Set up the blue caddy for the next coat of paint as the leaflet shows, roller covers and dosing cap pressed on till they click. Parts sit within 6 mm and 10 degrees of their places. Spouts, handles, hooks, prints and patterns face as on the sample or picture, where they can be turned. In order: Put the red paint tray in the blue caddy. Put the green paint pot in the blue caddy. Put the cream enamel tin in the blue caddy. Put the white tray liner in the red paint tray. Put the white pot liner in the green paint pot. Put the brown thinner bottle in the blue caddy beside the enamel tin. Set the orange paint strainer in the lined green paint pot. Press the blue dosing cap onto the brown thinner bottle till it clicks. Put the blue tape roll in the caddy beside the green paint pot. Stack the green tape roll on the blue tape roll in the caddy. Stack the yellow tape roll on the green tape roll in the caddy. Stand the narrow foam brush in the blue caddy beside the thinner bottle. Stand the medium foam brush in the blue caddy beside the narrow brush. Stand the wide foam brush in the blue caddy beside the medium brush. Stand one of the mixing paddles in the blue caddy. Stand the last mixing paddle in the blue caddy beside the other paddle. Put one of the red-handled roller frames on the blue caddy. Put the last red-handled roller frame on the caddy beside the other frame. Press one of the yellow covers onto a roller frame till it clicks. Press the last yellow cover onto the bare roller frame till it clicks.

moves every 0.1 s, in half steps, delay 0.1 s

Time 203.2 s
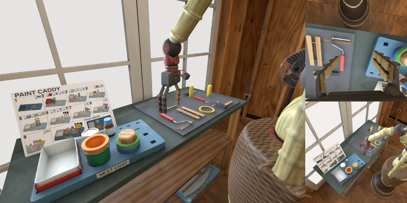C522 R527571410499600499431499428112e581425362

R595500575502518498500
R595506577502520498500
R595512575502520498500
R595518575502520498500
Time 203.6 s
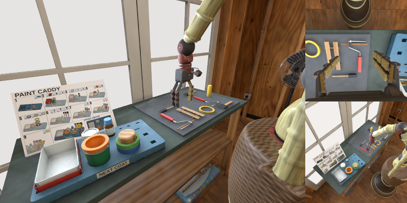C522 R545572425499600499422499438112e587426369

R592524573504520497500
R592530573504520499500
R589538570502520500500
R589544570502520498500
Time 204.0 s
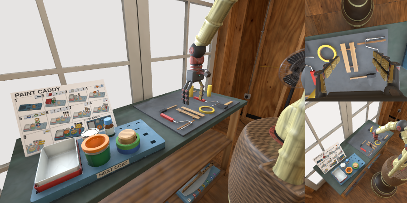C522 R561577437499600499415499448112e592428376

R588548570502520498500
R585550567502518498500
R578546562502516500500
R568542554504514497500
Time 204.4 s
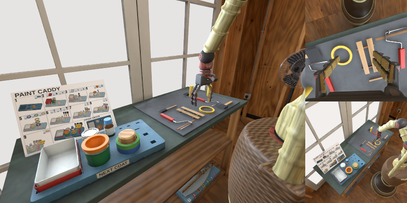C522 R580588452499600499408499461112e598437392

R551530539504512497500
R533520524502508498500
R517510515502504500500
R509504506
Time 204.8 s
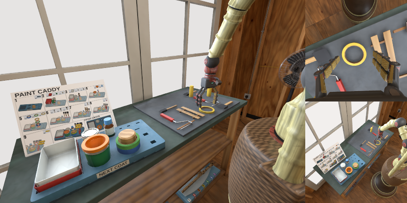C522 R588593459500600499405500468112e601440397

hold
R502498500
hold
hold
hold
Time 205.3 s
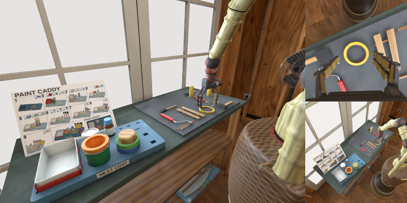C522 R589594460500600500405500468112e601441398

hold
R500498498
hold
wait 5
R502504498
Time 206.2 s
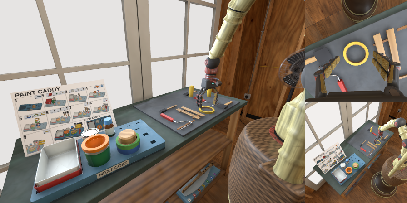C522 R589594460500600500405500468112e601441398

R502514498
R504526497
R502532500
R502526500
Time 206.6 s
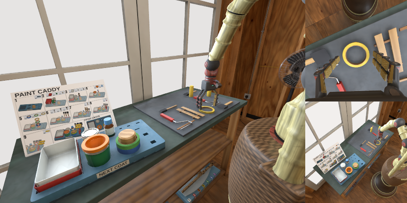C522 R589598460500600500405500468112e601443399

R502516498
R502506498
hold
hold
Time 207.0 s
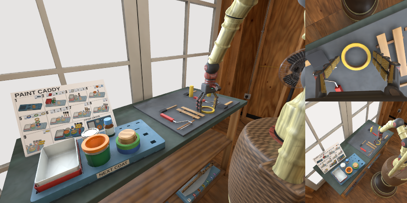C522 R589602460500600500405500468112e601446402

R502496498500500500481
hold
hold
hold
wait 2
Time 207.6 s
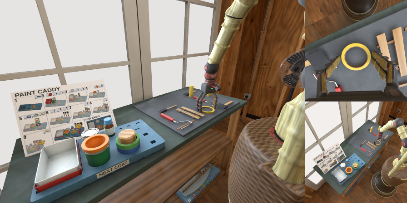C522 R589602460500600500405500468100e600446402

hold
hold
hold
hold
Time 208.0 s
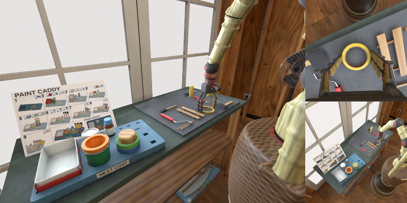C522 R589602460500600500405500468096e601446402

R500484498500500500497
R497468495500502500500
R480448482500504500500
R460440463500506500500
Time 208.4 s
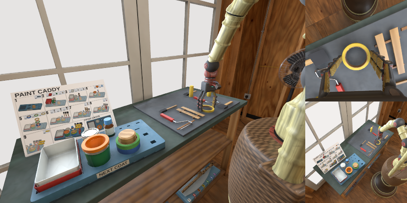C522 R588597459500600500405500470095e600442398

R436434447500508500500
R424436438500508500500
R419436433500510500500
R419438433498510502500
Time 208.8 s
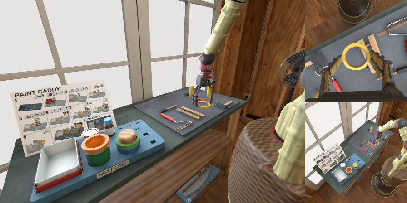C522 R574584448501600501403501475095e595433385

R419442431498510502500
R417446431498510502500
R414454427498510500500
R410460426498510502500
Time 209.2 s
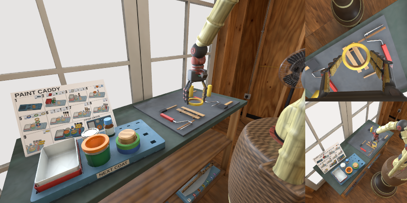C522 R557574434501600501402501482095e591426372

R409470424496510503500
R409476424496510503500
R409484422498510500500
R407490421498510502500
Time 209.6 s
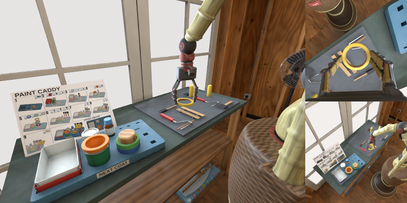C522 R539570420501600500401501489095e585424364

R405494421498510502500
R407496423498510502500
R407498423498510502500
R407500423498510502500
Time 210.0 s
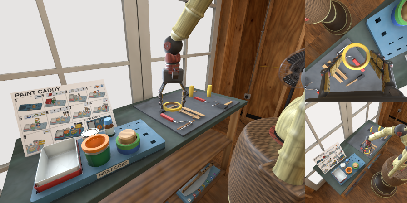C522 R520569405501600501400501496095e577425359

R407504421498510502500
R405504421498510502500
R407506421496510503500
R407506423496510503500
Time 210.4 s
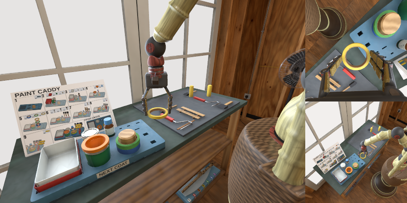C522 R501570389501600500400501503095e567428354

R407510423498510502500
R407510425498510502500
R414510427498510502500
R424508436498508502500
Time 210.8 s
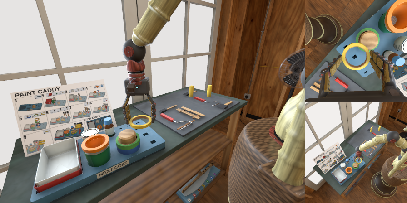C522 R482573375501600500401501510095e556433350

R445506452498506502500
R463502469498504502500
R480500484
R490498490
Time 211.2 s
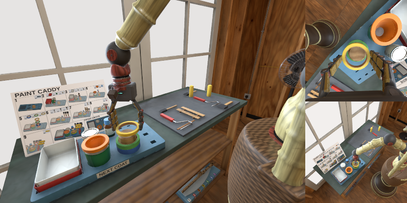C522 R473574368501600500401501513095e551436347

hold
hold
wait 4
R504496499
hold
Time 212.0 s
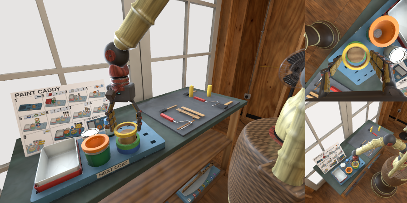C522 R473574367500600499401500513095e550436347

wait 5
R504504499
R506512499
R506520499
R504524497
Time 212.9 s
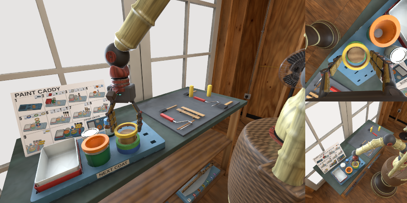C522 R473576367500600499401500513095e549437347

R502528498
R504530497
R504524499
R504516499
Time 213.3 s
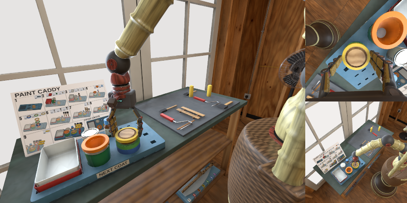C522 R473582367500600499401500513095e547439348

R504506499
hold
hold
R504498497502502500517
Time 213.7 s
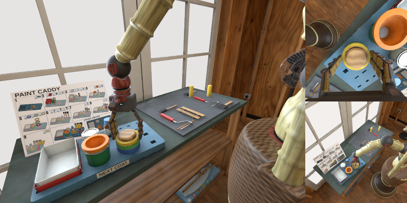C522 R473584367500600499401500513095e546441348

hold
R504498497500500500500
hold
hold
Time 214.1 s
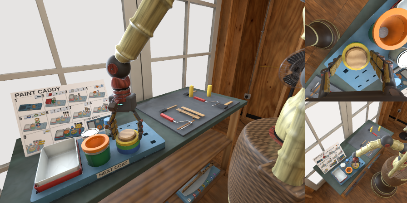C522 R473584367501600500401501514097e546441348

R502496500
hold
hold
hold
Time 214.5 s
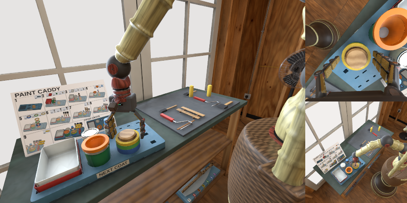C522 R473584367500600500401501514112e546441348

hold
R502482500
R504466501500498500500
R508452511500490498500
R517450523497480496460
R522452538496470493460
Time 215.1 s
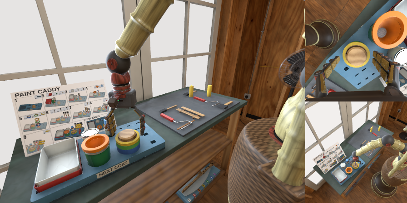C522 R474578369501600499400501509112e549437349

R528460549496466491460
R529468555496462489500
R532474557496462491460
R532480557496462491460
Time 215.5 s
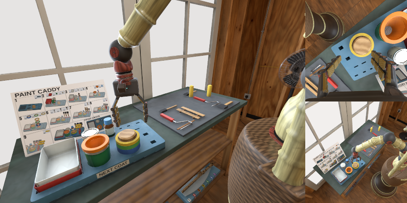C522 R479571379508600497401507485095e552436353

R534484558496462491460
R535488560496460489460
R535490562496460489460
R535494562496462491460
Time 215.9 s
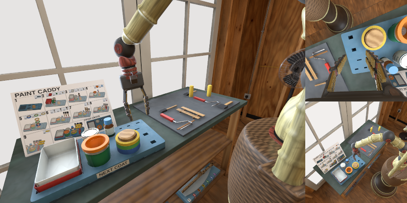C522 R485569391515599496410512458059e552437359

R535494562496462491500
R537496564496462491500
R535496564496460491500
R535496564496460491500
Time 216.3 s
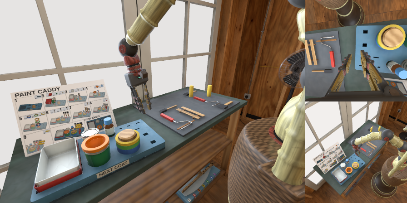C522 R491568402521598497423515438027e552438363

R535496562496460491500
R535498562498462490500
R535498564498462490500
R535498564496462489500
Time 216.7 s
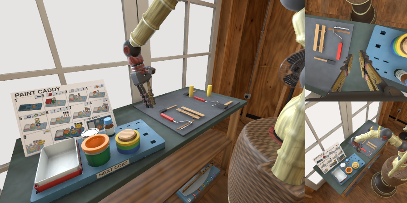C522 R499568417528596501446517417023e552441370

R535500562496460489500
R533504563496460491500
R533506561496460491500
R535510560496462491500
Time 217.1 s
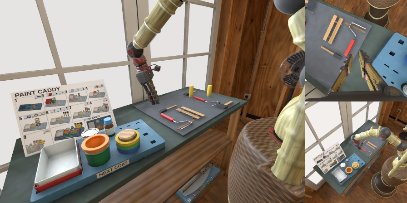C522 R505570430534594505472516405023e552444376

R532512559498462490500
R532518557498460490500
R529522555496460491500
R529524555496460491500
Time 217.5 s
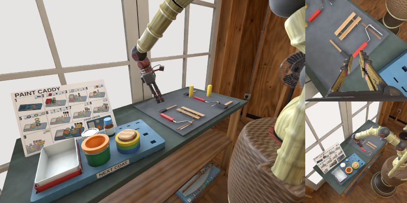C522 R511573441538592512499513401023e551447381

R530528557496462491500
R531532553496460491500
R531534553496460491500
R529536551496460493500
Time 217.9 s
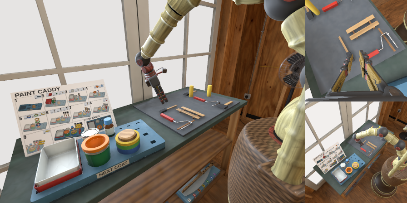C522 R517580453540590519527508404023e551451386

R527538552496462493500
R527536552496462493500
R526534548496464491500
R522524536498472492500
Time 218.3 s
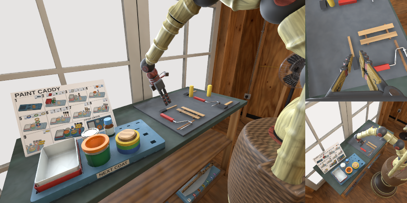C522 R522588464539588526551503414023e552456391

R515516524499480496500
R509508513500488500500
R507502505500494500500
R504498501502498500500
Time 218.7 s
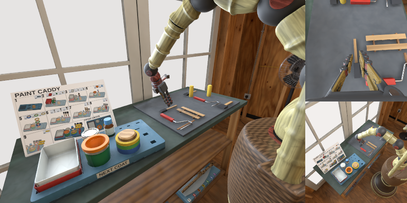C522 R524592468538588530562500421023e552458393

R502496500
hold
hold
hold
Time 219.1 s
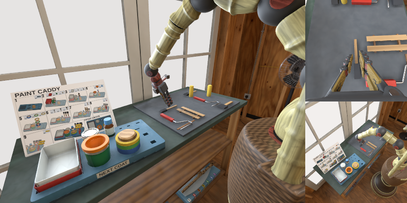C522 R524592469538587530562500422023e552458393

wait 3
R504506499
R504516501500498500500
R505526503
R505526503500498500500
R504522499
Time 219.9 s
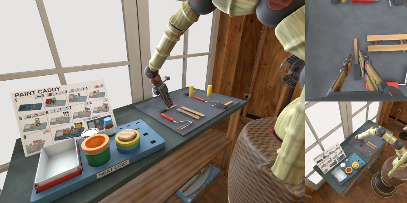C522 R525596469538587531563500422023e551461394

R504514497
hold
hold
hold
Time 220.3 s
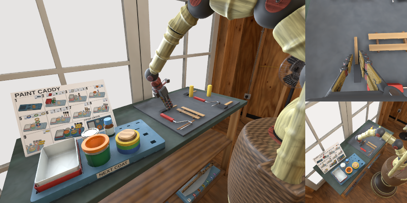C522 R525599469538587531563500423023e550462395

hold
R502498498
R502500498500500500476
Re492504510
R504498499
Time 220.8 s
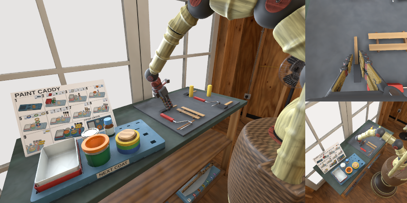C522 R525599469538587531563500423024e550462395

hold
hold
hold
hold
hold
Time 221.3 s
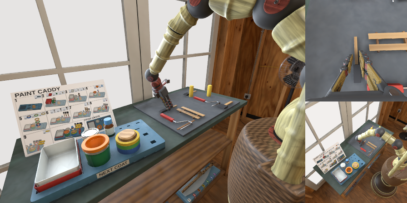C522 R525599469538587531563500423022e550462395

hold
hold
hold
hold
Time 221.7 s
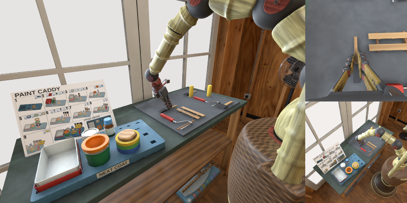C522 R525599469538587531563500423011e550462395

hold
hold
hold
hold
R502482498
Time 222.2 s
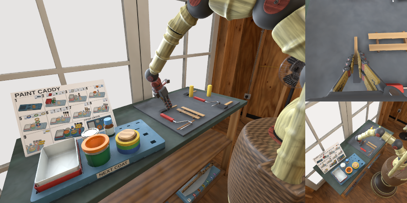C522 R525599469538587531563500423010e550462395

R501466496500502502500
R492448489500508508500
R484444479501516514500
R472444471500524522500
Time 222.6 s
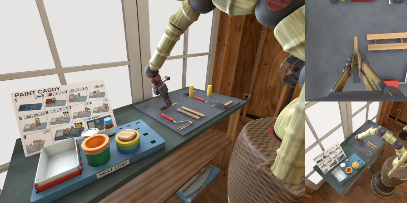C522 R523591467535589529559503419010e553456392

R467448466501528526500
R466452462499530527500
R466454462499530527500
R464454462499530527500
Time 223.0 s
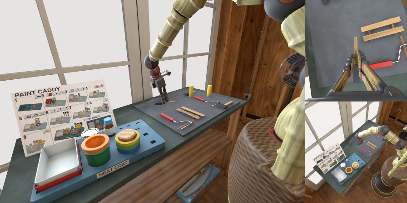C522 R517583461526593525543512411010e555450388

R462456463500530529500
R462460461500530529500
R461464459499530527500
R461466459499530527500
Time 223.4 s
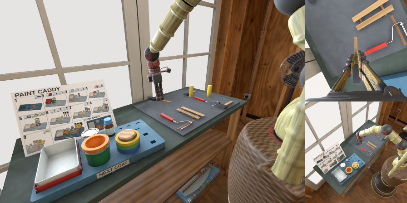C522 R508575453511597521518519403010e560441381

R461470459499530527500
R461476457500530529500
R458480455500530529500
R456482454500530529500
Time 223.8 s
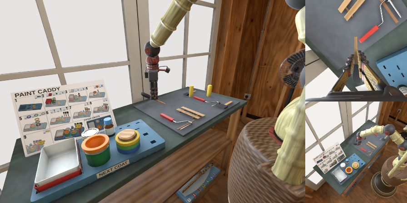C522 R500571446499598521496521402010e562437377

R456486454499530527500
R454490452499530527500
R454494452501530526500
R454498452503530526500
